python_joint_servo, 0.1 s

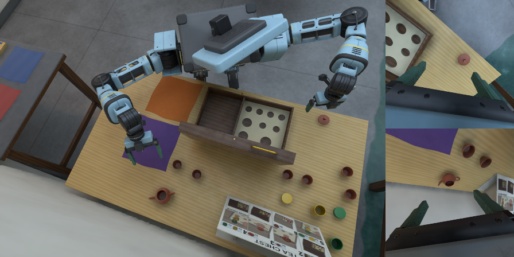R joints 134 69 -78 107 -97 80 -150, 577 -376 225, 57 9 -82, -14 99 1, 110. L joints 14 109 27 113 110 -89 31, 422 427 157, 0 0 -100, 0 100 0, 110. Torso joints 316. Base. Camera 856 -90 1222, -36 -7 -93, 10 99 -11
right.servo_j([2.336, 1.211, -1.354, 1.860, -1.691, 1.394, -2.614])
right.gripper.move(0.110)
left.servo_j([0.251, 1.911, 0.476, 1.980, 1.917, -1.559, 0.542])
left.gripper.move(0.110)
torso.move(0.316)
base.move(0.000, 0.000, 0.000)

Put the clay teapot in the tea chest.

right.servo_j([2.318, 1.149, -1.376, 1.811, -1.741, 1.417, -2.496])
left.servo_j([0.244, 1.899, 0.466, 1.976, 1.900, -1.552, 0.523])
left.gripper.move(0.101)
